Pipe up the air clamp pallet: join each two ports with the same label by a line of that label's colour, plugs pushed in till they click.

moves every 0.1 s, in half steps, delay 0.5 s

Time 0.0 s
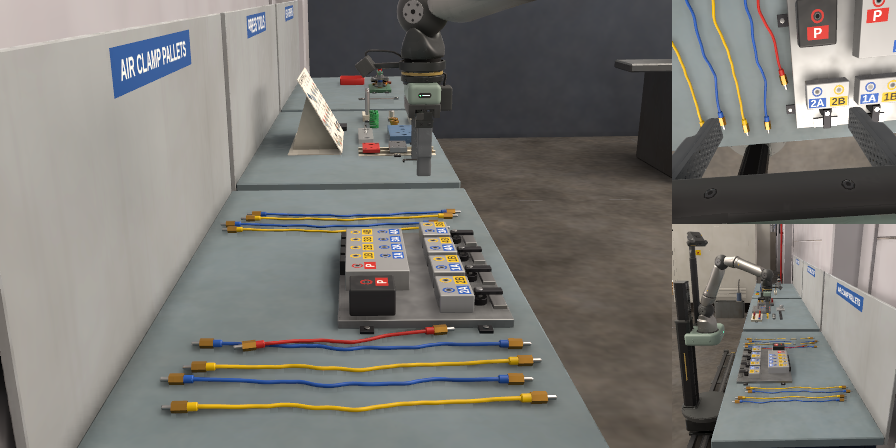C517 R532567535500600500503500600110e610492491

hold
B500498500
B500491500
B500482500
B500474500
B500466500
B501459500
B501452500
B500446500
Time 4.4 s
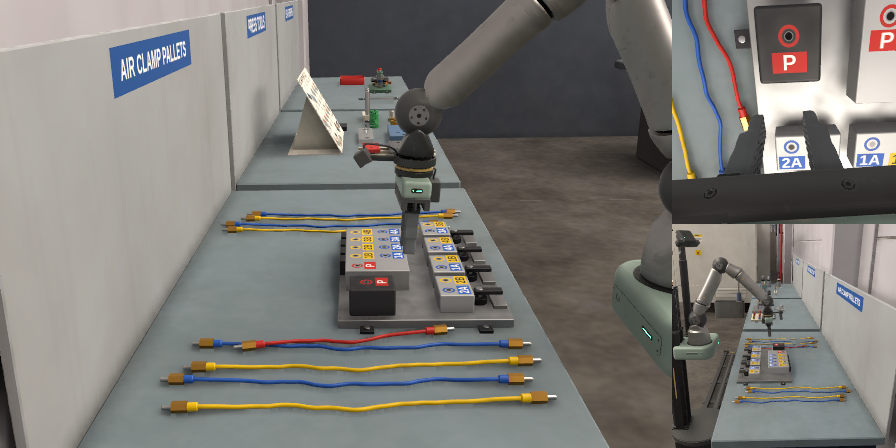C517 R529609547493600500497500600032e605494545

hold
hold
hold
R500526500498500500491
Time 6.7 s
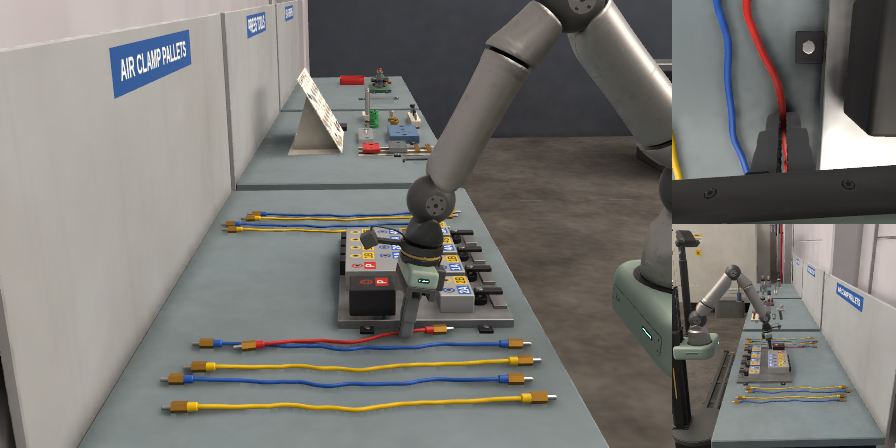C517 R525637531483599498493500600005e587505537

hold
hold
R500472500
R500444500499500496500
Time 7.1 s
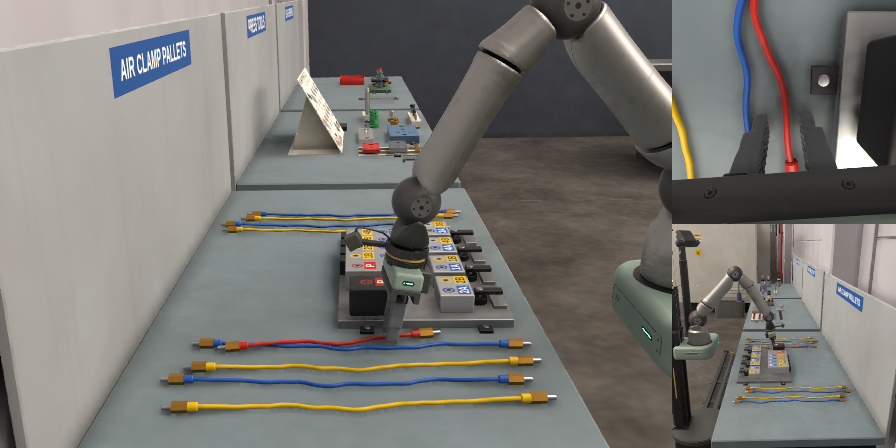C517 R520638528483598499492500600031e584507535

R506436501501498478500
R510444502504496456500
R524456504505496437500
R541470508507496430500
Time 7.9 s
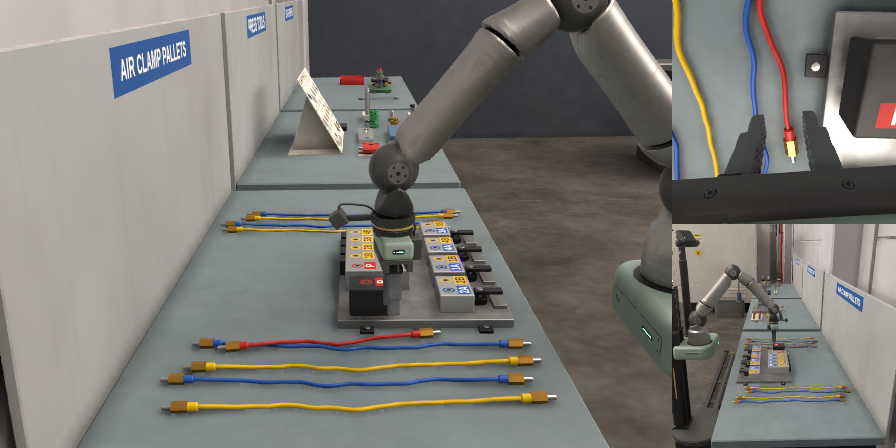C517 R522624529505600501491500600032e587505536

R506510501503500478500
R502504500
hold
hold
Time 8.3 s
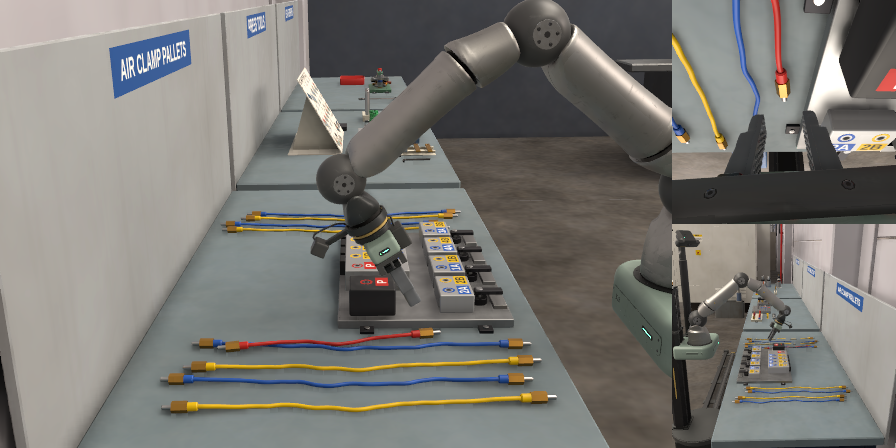C517 R530621530553585507487500599032e574517535

hold
hold
R498522500500500500497
R494544499
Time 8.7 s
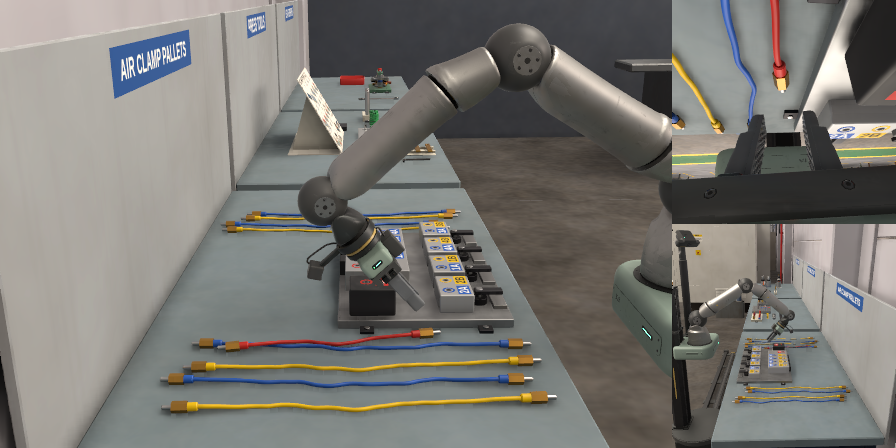C517 R531623530564576508487500599032e567526534

R494550499
R498544500500500502497
R500540500
R500532500
R498518500
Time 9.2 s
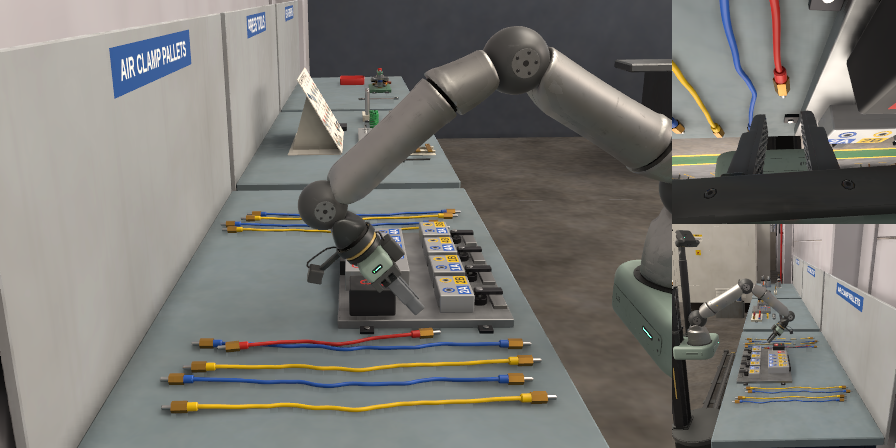C517 R531626530564576508487500599029e567527534

R500506500
hold
R500500500500500500475
hold
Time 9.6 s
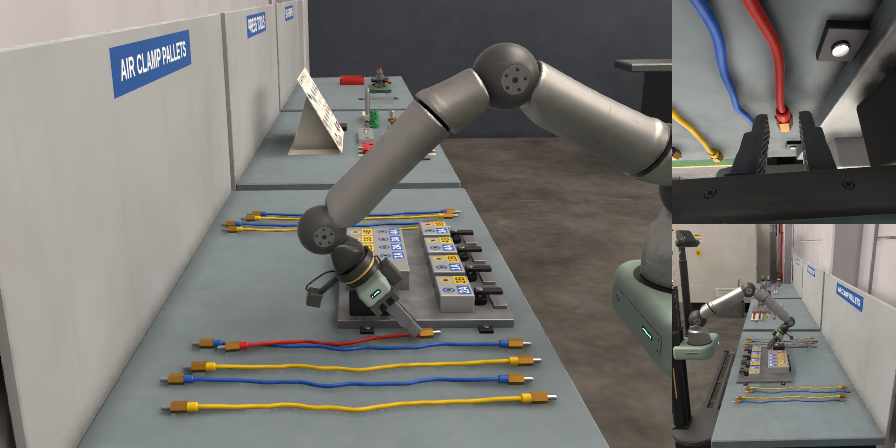C517 R531636530564577508487500599026e563533534

hold
hold
hold
hold
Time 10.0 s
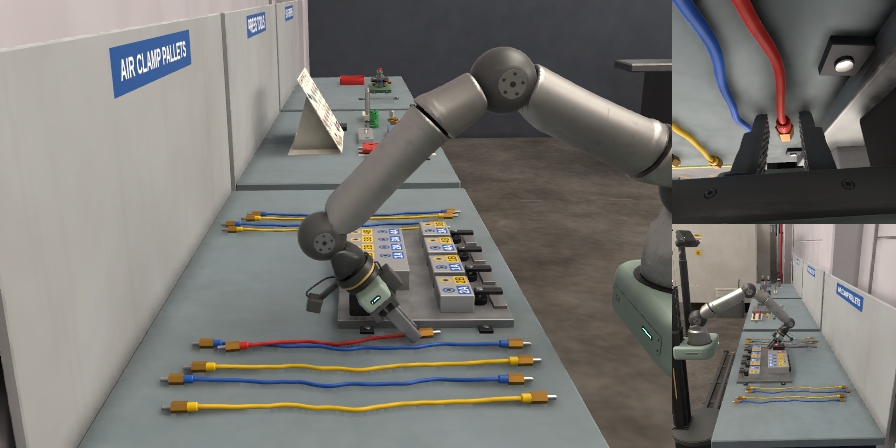C517 R531637530563577508487500599026e563534534

R500472500500498500500
R499444504501496504500
R499422514497488522500
R493412529493478539500
R487408546488472551500
R479414563483470554500
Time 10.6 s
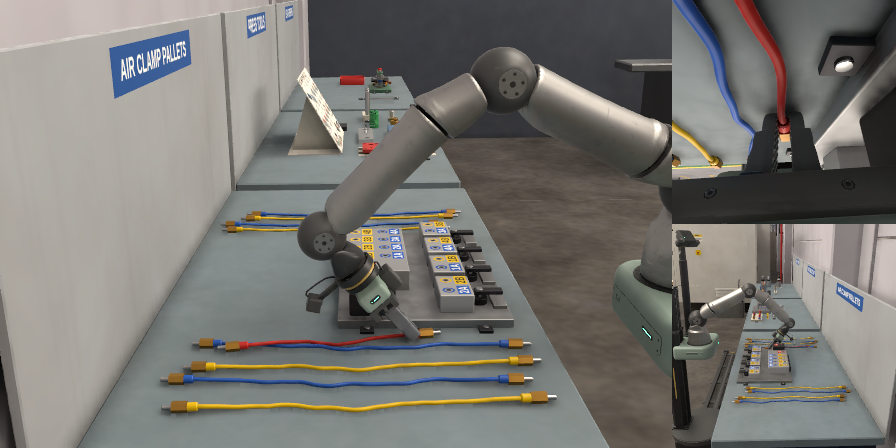C517 R531637530564577508487500599010e562534534

R473426576479470555500
R470438583477472554500
R466448591475472554500
R463458592471472553500
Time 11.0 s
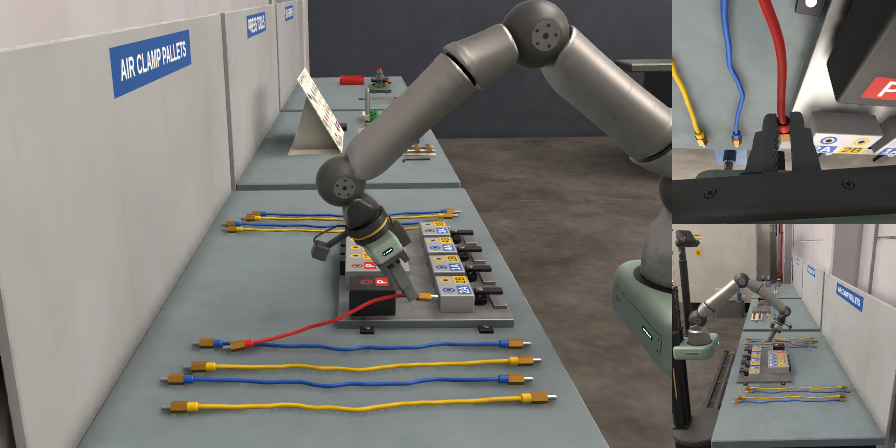C517 R529619535544589512474500597010e574518535

R462474590467472550500
R460486587464474549500
R463502577462474548500
R465518568460474546500
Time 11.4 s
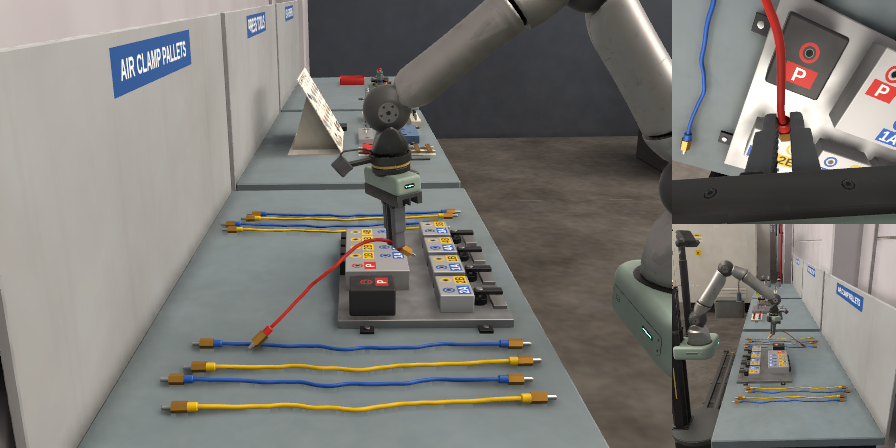C517 R523604552502600501453500588010e596498547

R467538543462478540500
R473552520465484535500
R482552500476492523500
R489544493487498511500
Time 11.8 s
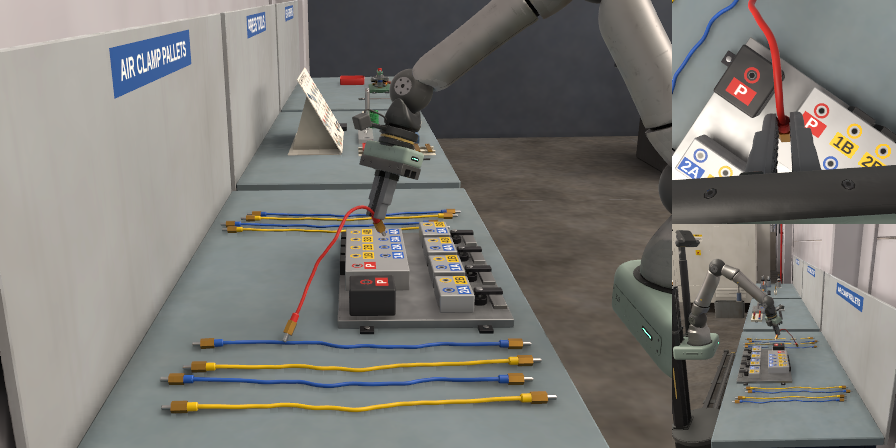C517 R515598572468591473436500577010e607495564

R494526490493498504500
hold
hold
hold
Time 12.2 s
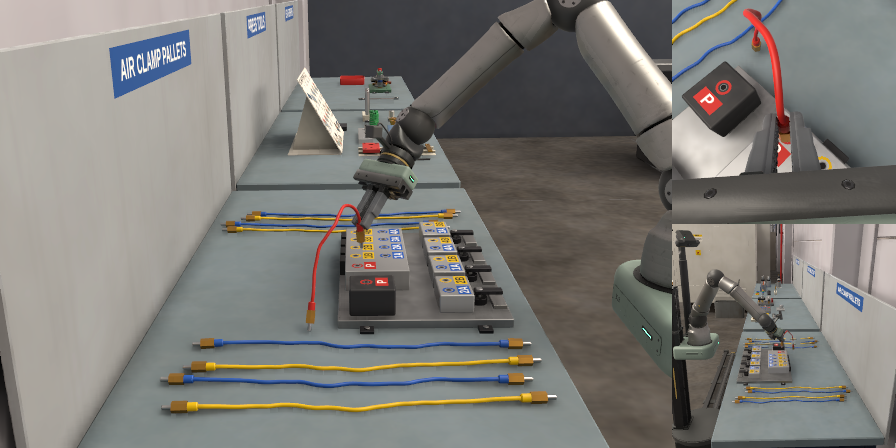C517 R509607580451568446426499567010e606508592

hold
hold
R500506498497500503500
R502510499496500507500
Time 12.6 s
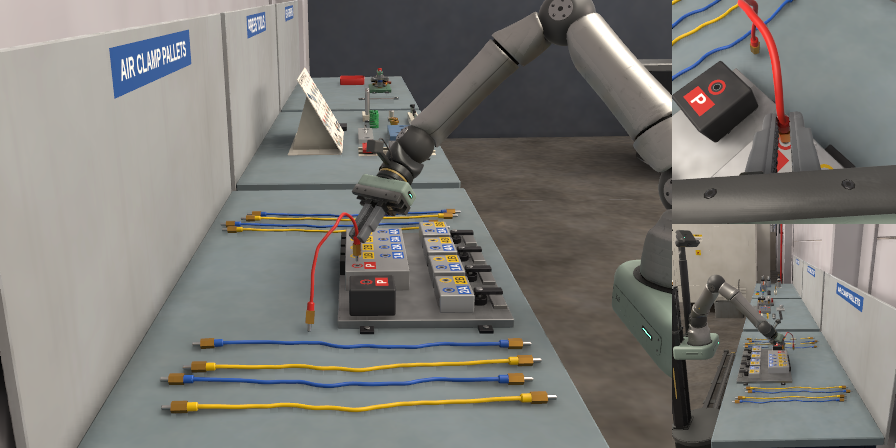C517 R508612579449564443425500566010e604514599

R502512500e500510510
R500512500
R499512498
R502512500
R502516500
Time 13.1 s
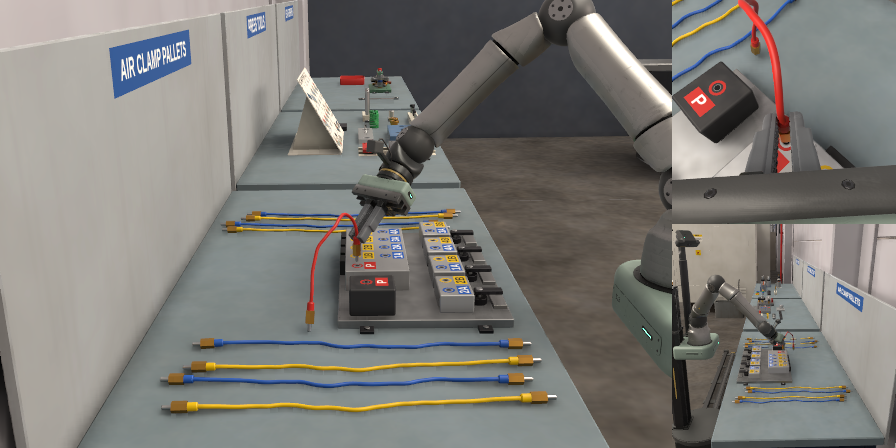C517 R508612579448563442425499566010e604515600

R500518500
R500520502
R501522502
R501526502
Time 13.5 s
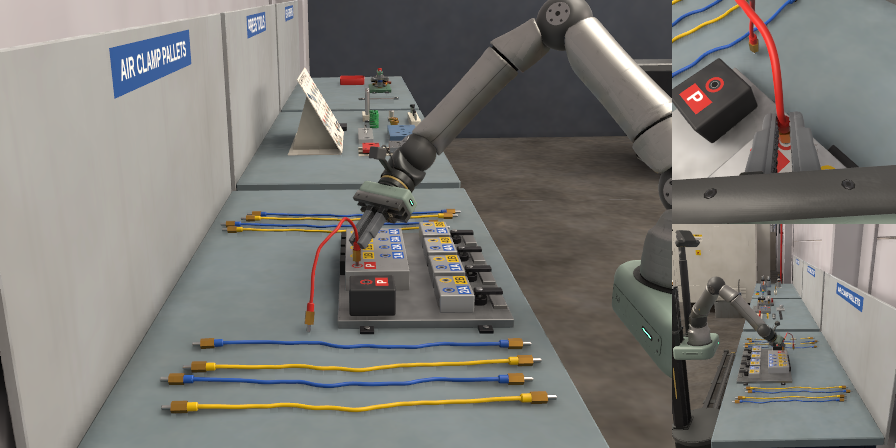C517 R508615579447562442425498566010e604517602

R501530502
R501534502
R500532500
hold
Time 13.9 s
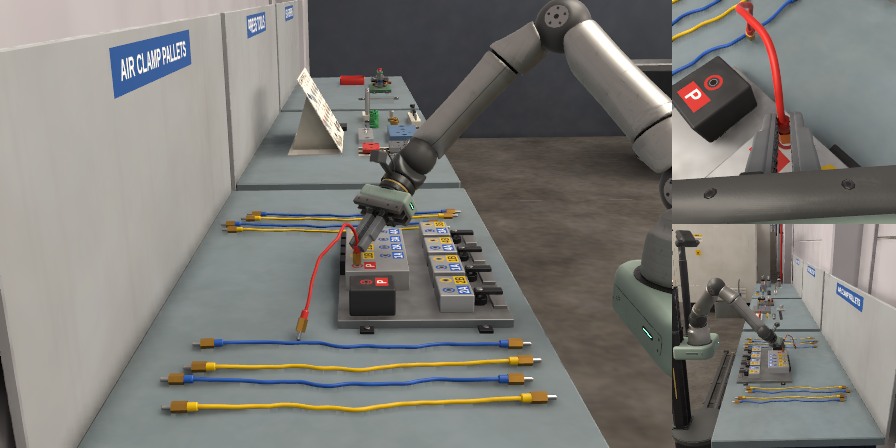C517 R508616579447561441425498566010e604518603

R500532500
hold
hold
R500522500
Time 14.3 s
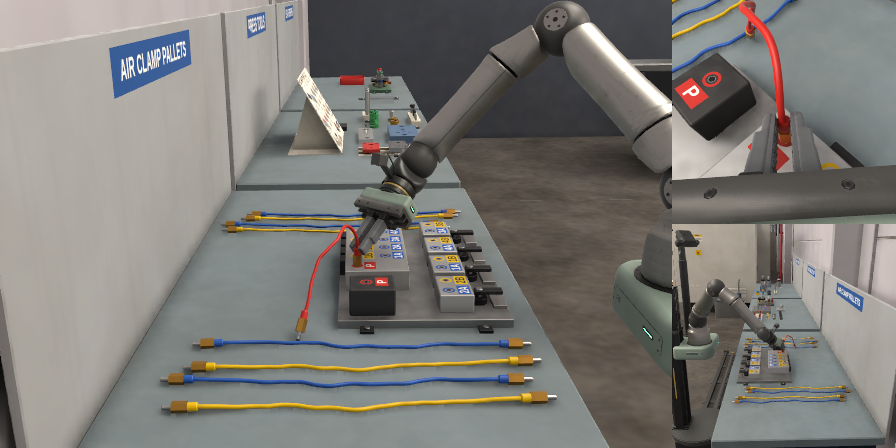C517 R508617579446559440425498566011e604520605

R500514500
R500506500
R500498500
R500496498
hold
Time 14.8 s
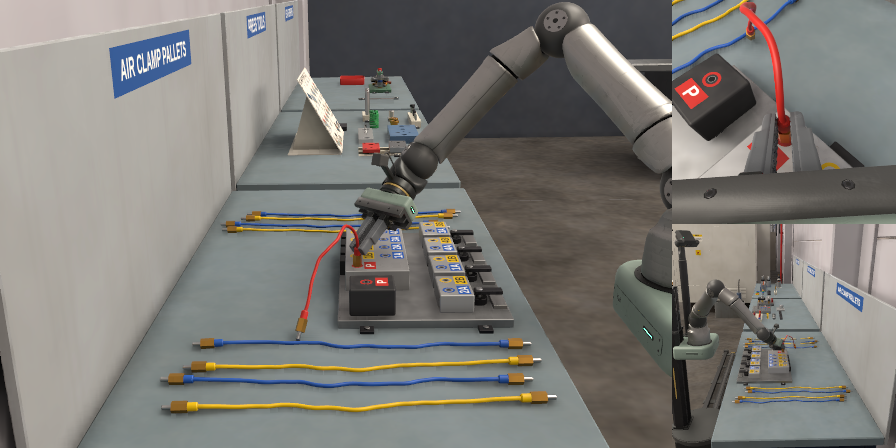C517 R508618579446559440425498566011e604520605

hold
R500500500
hold
hold
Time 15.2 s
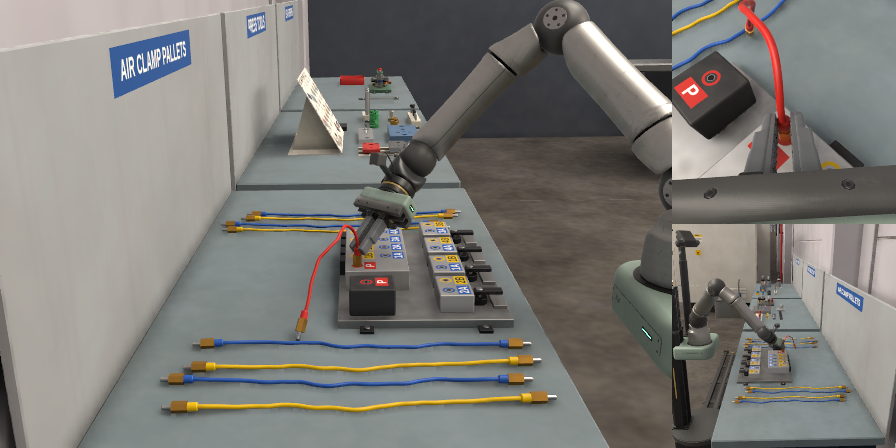C517 R508618579447562442425499566011e603519603

hold
R500500500500500500521
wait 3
R505492505
R516472518
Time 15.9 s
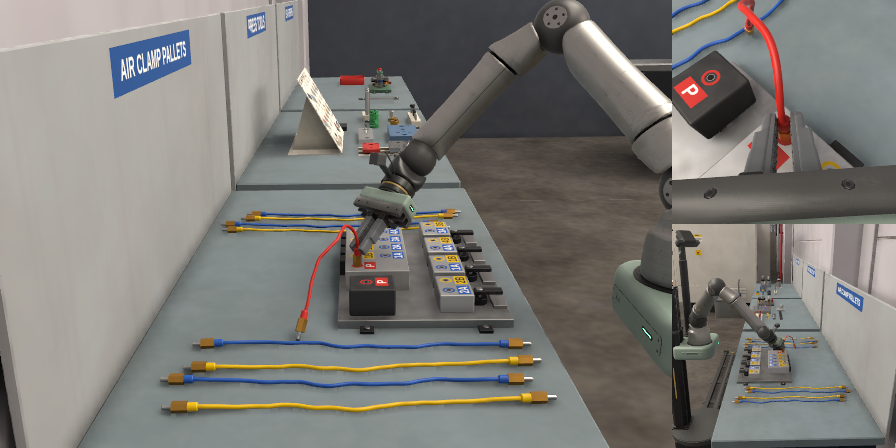C517 R508618579447562442425499566011e603518603

R524452528500504500500
R525440531503514495500
R519432525509528488500
R505430512515544481500
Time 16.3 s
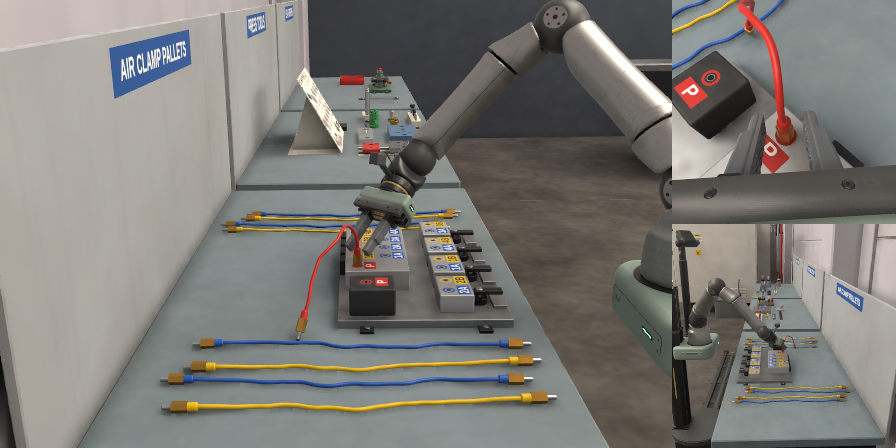C517 R508617579447562442425499566032e603518603

R492436498516556475500
R484446488512558476500
R481456485510556478500
R480466481507554479500
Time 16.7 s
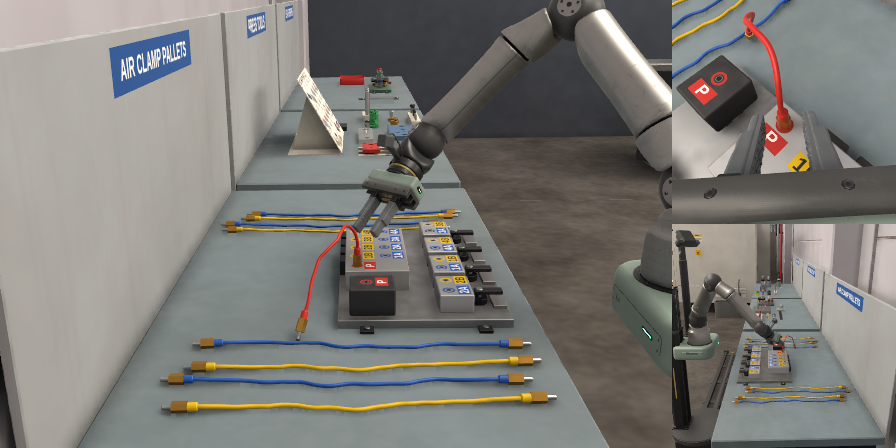C517 R512608584445564445429499570032e610510598

R477472476504552483500
R476478474500552484500
R471484466498552483500
R469488460498554483500
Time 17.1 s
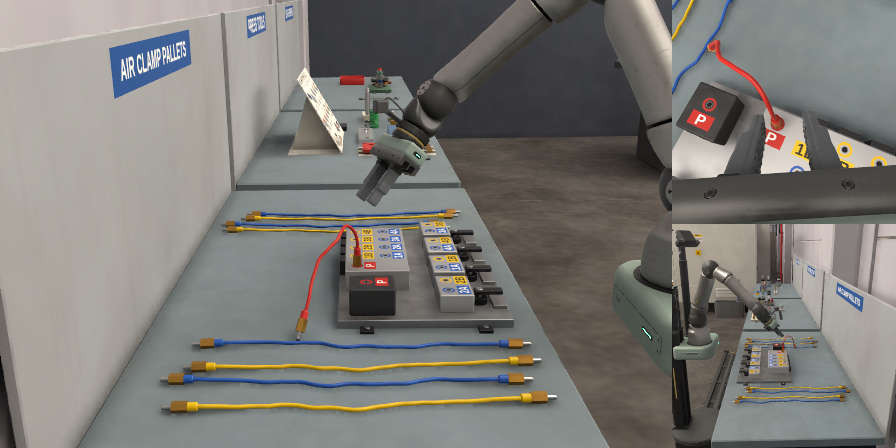C517 R512594585442577475460500592032e615495574

R468494455496560483500
R465498448494568484500
R461506441493570486500
R459512439491570487500
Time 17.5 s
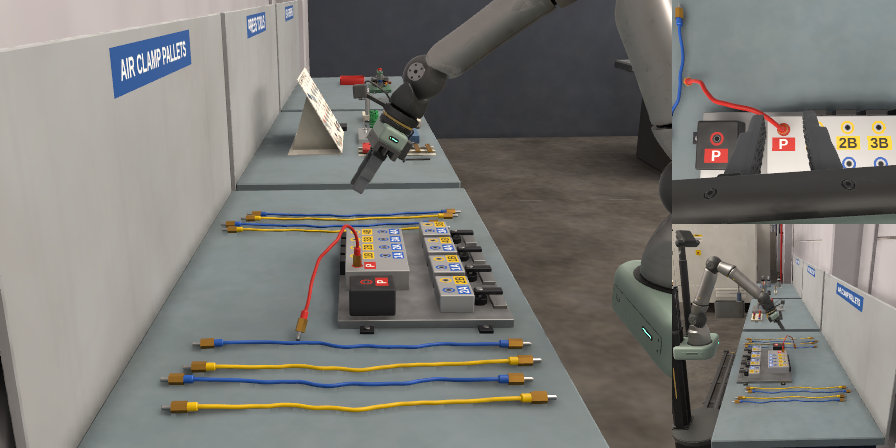C517 R507587580449586500499500600032e612491556

R462518437488570489500
R464526436488570491500
R466532436489570493500
R468540437489570495500
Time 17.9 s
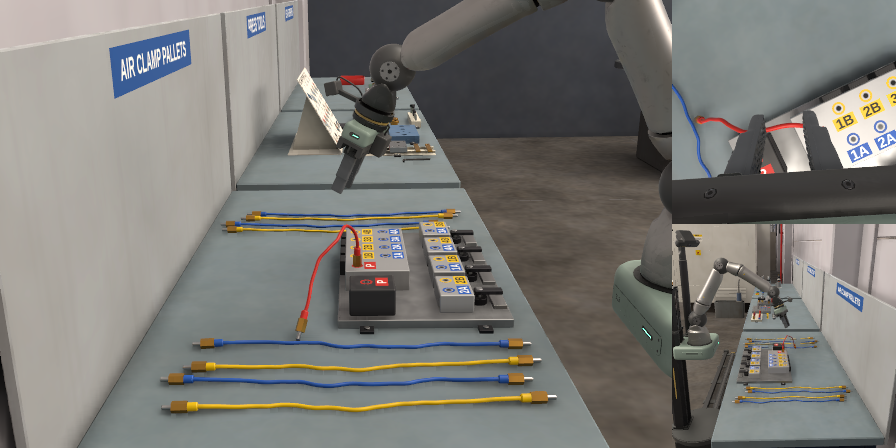C517 R500585570464592517544500590032e601495542

R472548438490572498500
R475556441490572500500
R484566449492568500500
R493574459494566501500
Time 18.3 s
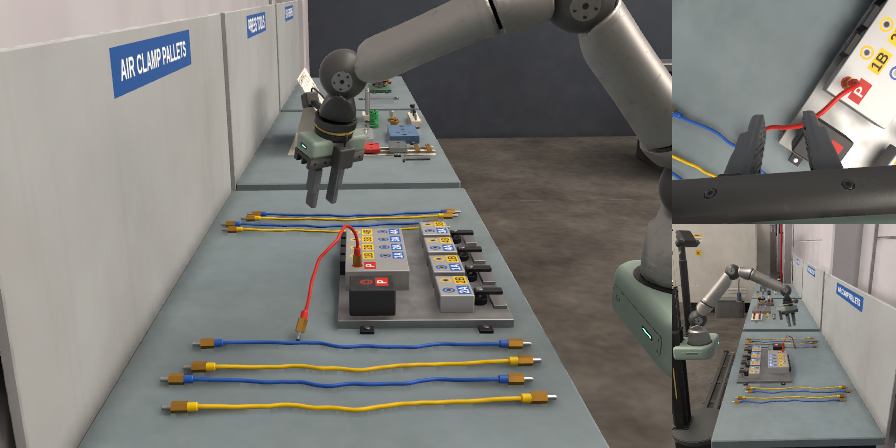C517 R491589556484596524584500555032e586507530

R501570471495556503500
R504558484495542503500
R504534493498526501500
R500514498
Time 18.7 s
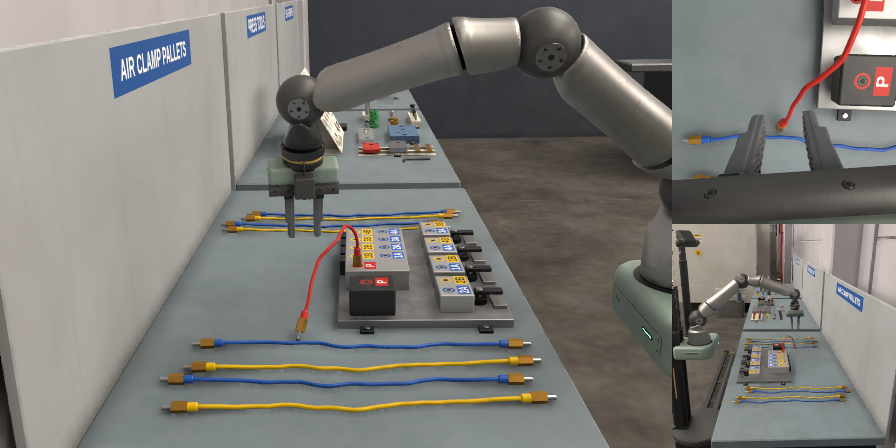C517 R485599542499598520600500503032e573522522

hold
hold
R500520500498500500497
R502542499498500500495
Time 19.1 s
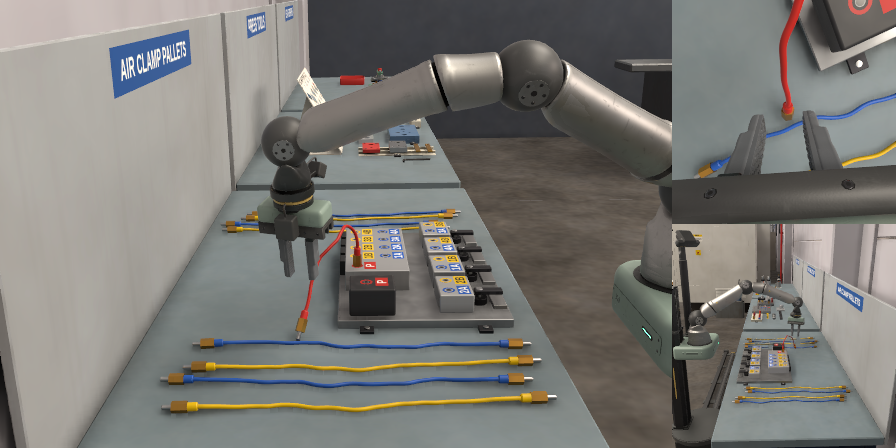C517 R484614536506599515592500461032e567532518

R502550499
R502546499
R500540500
R500532500
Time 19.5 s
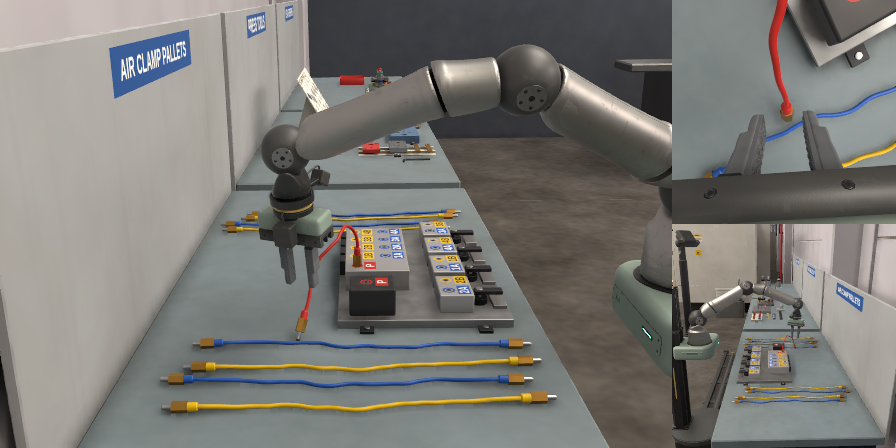C517 R484616535507599515590500457032e567533518

R500518500
hold
hold
R500498500500500500473
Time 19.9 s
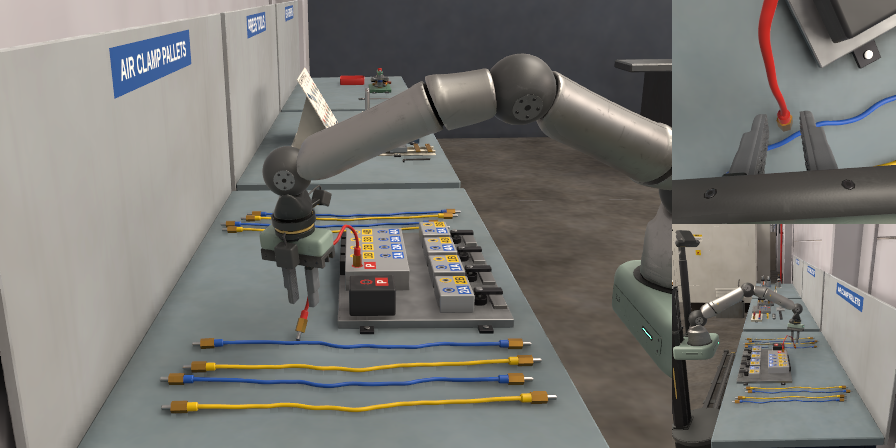C517 R485626535507599514590499457027e565536518

hold
hold
hold
hold
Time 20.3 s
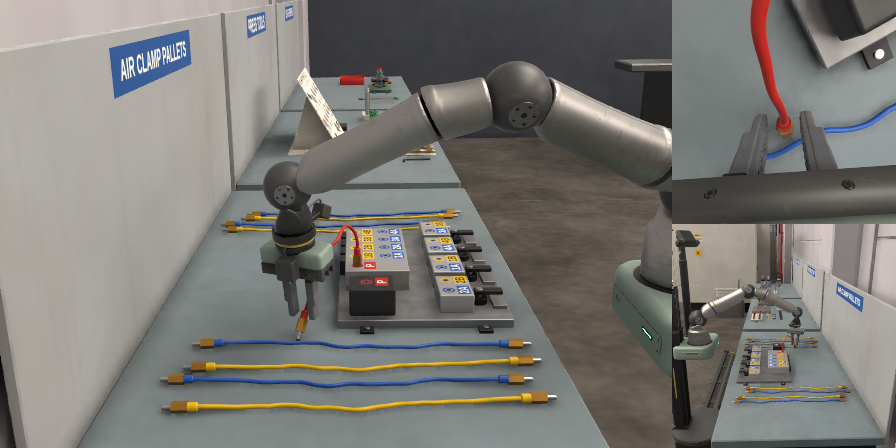C517 R485630535507599514590499457027e564538517

hold
R501474502
R505448505504500499500
R522430520514500493500
R541424537526500488500
R560424543537500484500
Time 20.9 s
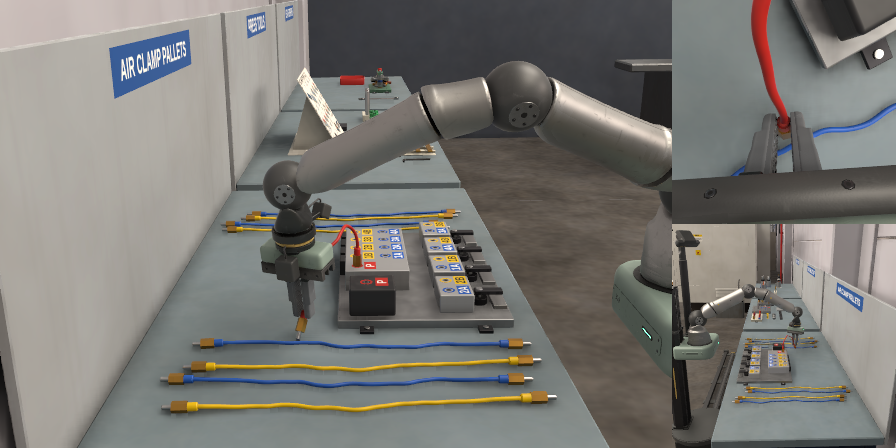C517 R485630535507599514590499457011e564538517

R570430542542498481500
R577440537546496478500
R578452533546496478500
R557484526537494484500
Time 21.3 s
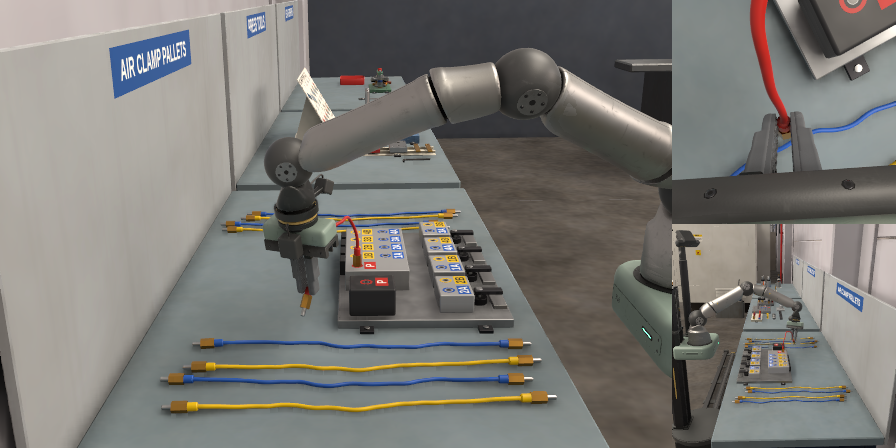C517 R488618538510597521590500457011e567534517

R536516523528492488500
R518536519518494492500
R509538513511498497500
R504524507
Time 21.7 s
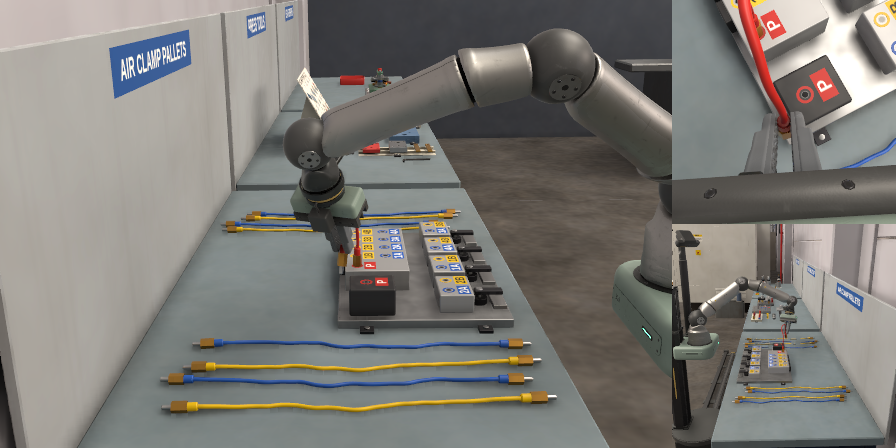C517 R504604547522583550591500459011e575527508

R500508502
hold
hold
R500506498
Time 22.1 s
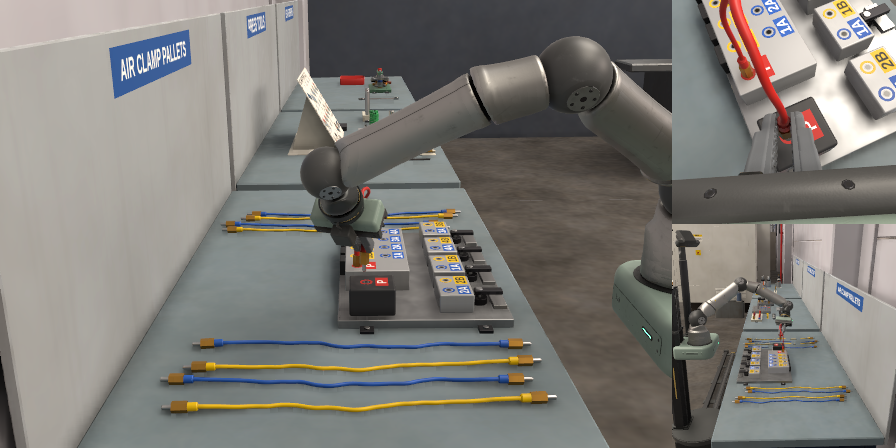C517 R511607552525571566593500464011e578529499

R502512499
R502514499
R500512498
R500512500
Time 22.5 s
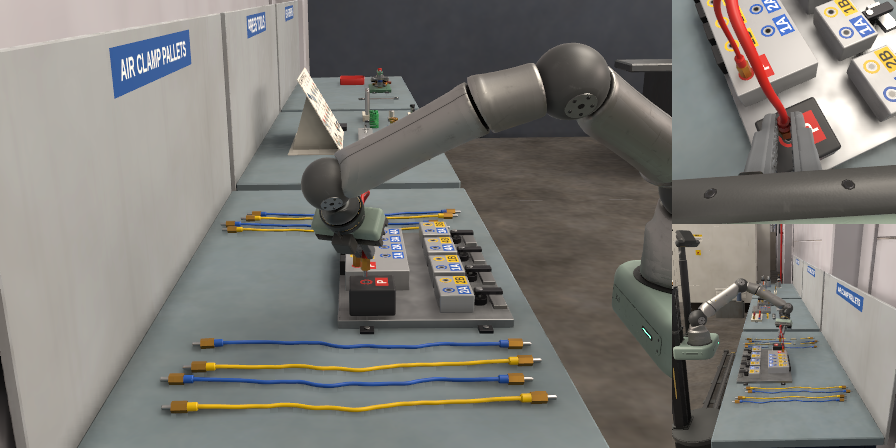C517 R511609552526570567593501463011e577531499

R500512500
R500514500
R500518500
R500520500
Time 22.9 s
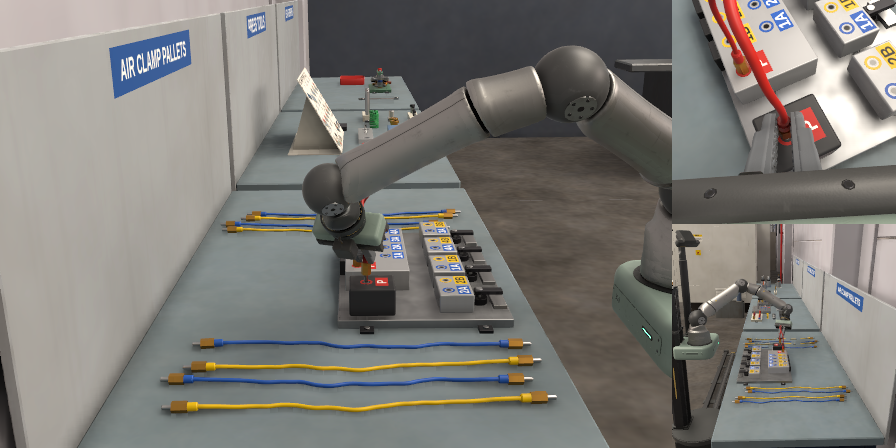C517 R511612552526570567593501464011e577532498

R500520500498500500500
R500526500
R500530500
R500534500
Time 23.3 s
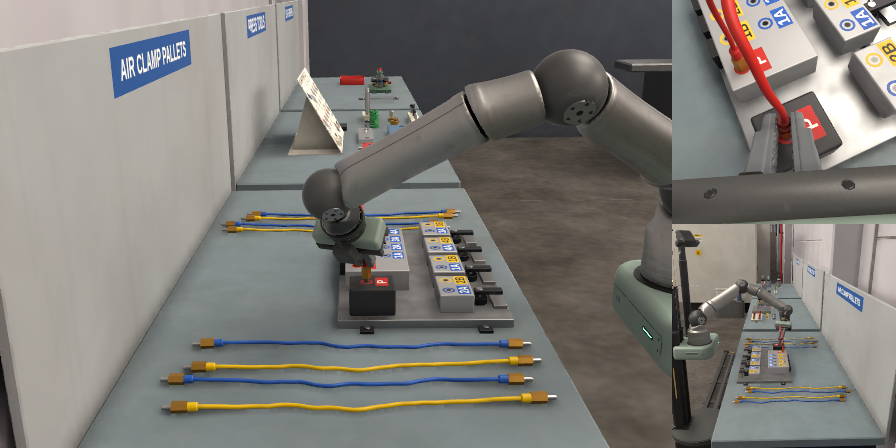C517 R511614552526570567593501463011e576533498

R500530500
R502530500
hold
hold
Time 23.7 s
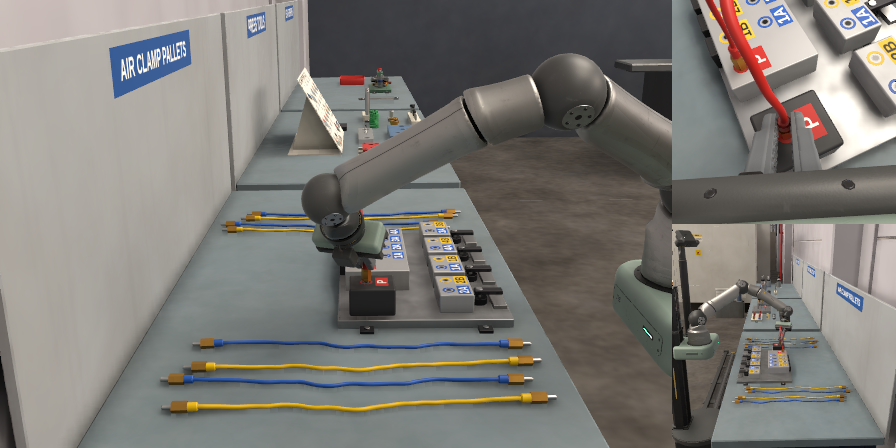C517 R511615552526569568593501463011e576534497

R502522500
R502512500
R502504500
R500496500
R500494500
hold
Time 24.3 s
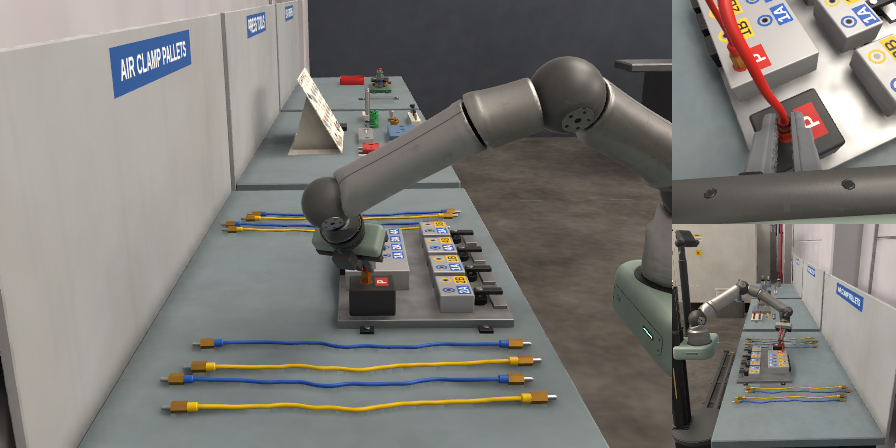C517 R511615552526568568593501463011e575535497

hold
R500500500
hold
hold
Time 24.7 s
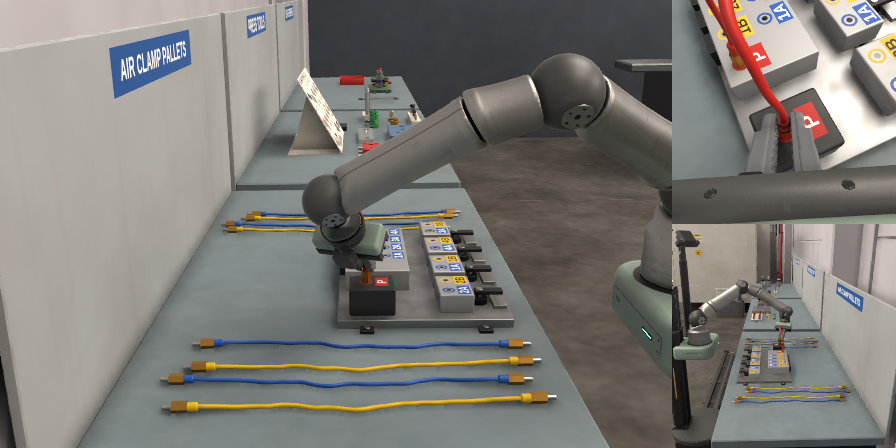C517 R511615552526570567593500463011e576534498

hold
R500500500500500500521
hold
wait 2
R498492493
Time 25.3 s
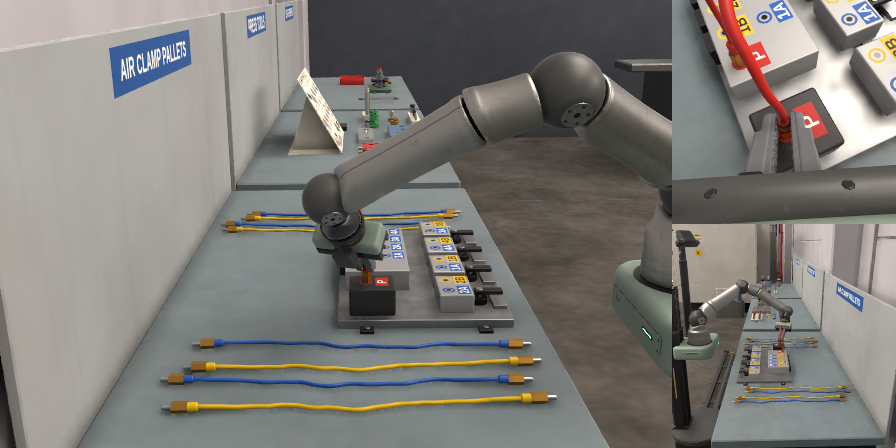C517 R511615552526570566593500463011e576534498

R491472477
R486450464500498500500
R483434461496492501500
R482422471489484503500
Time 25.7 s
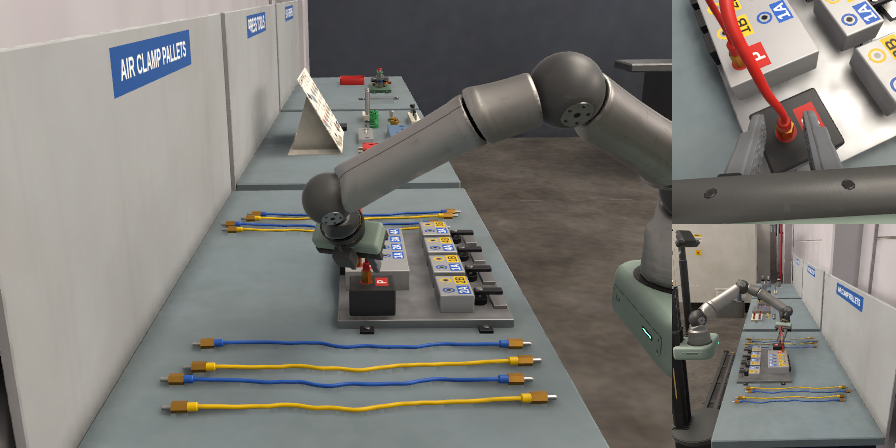C517 R511615552526570566593500463032e576534498

R486406490480470506500
R493398513471458508500
R506406543464454506500
R517426566461454501500
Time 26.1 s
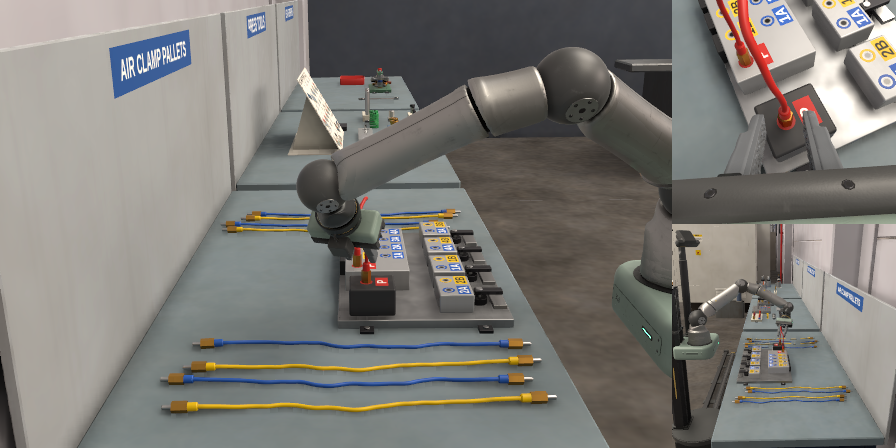C517 R509607547525571566594500465032e577532497

R527448583462456497500
R533464592462458495500
R536480599465460494500
R537490602465462490500
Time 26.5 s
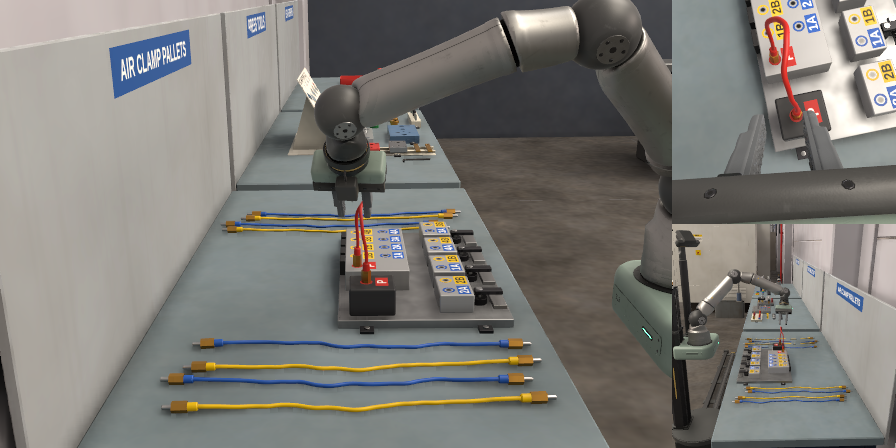C517 R507586546505583556599500490032e588515504

R539500602468462488500
R539510602470462487500
R541516602473464485500
R539522604475464484500
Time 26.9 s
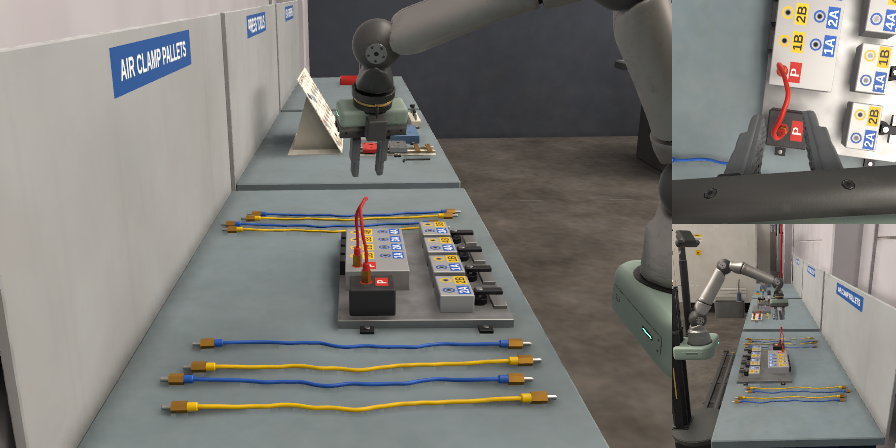C517 R513576565493595529597500523032e601497526

R539526604476462482500
R539532602478462480500
R539538602480464479500
R540540600482464479500
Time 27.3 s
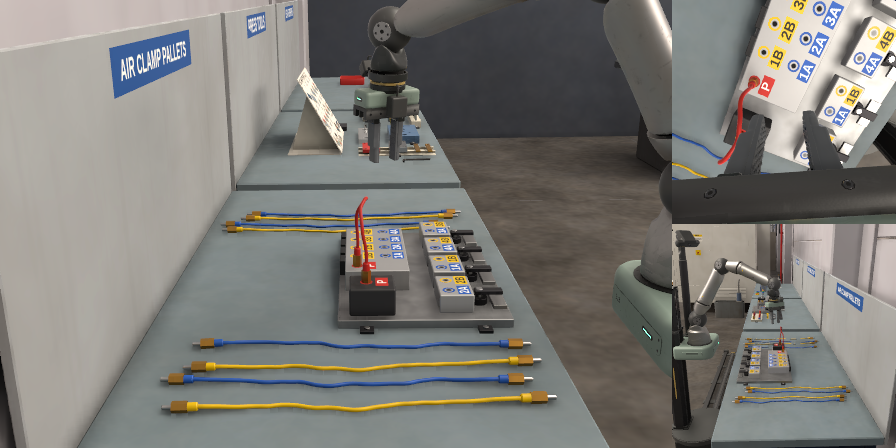C517 R522576588497600504587500550032e602495544

R540544598485462478500
R539548596487462478500
R537552595489462477500
R537556595489460477500
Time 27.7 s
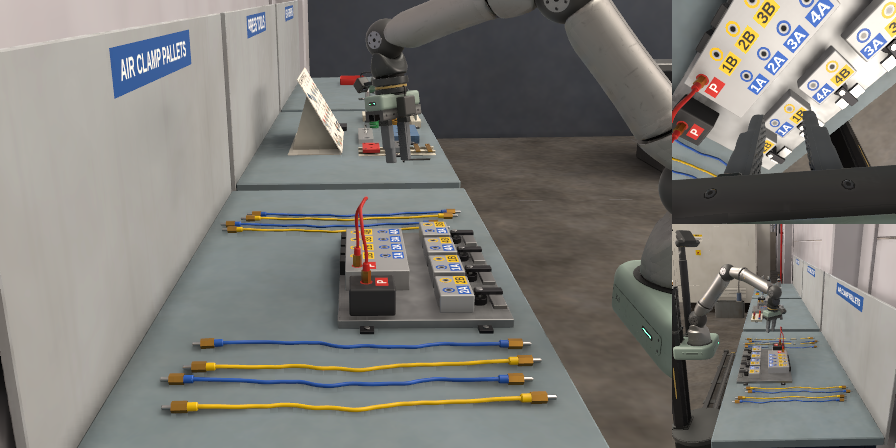C517 R531583611513598487569500572032e592503560

R536560591491460477500
R536562589495460476500
R534564588497458477500
R533566586499458477500
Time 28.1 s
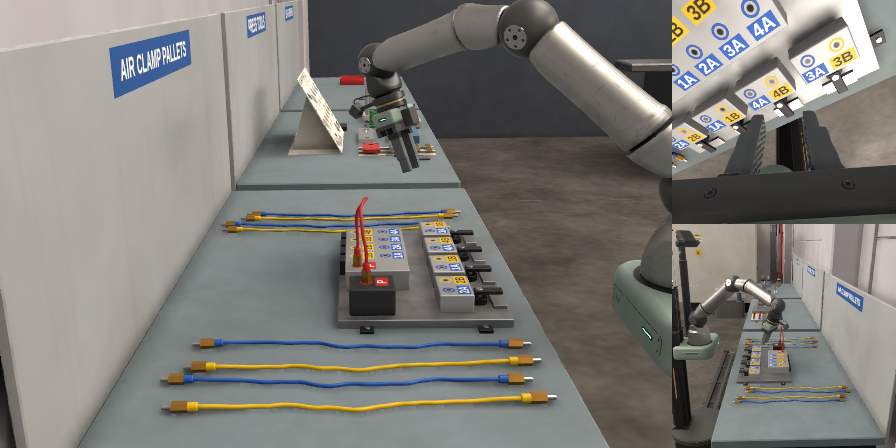C517 R539593633534592482546500589032e582518577

R532566582501460480500
R528560573502464482500
R521546557503470486500
R513530538502480490500
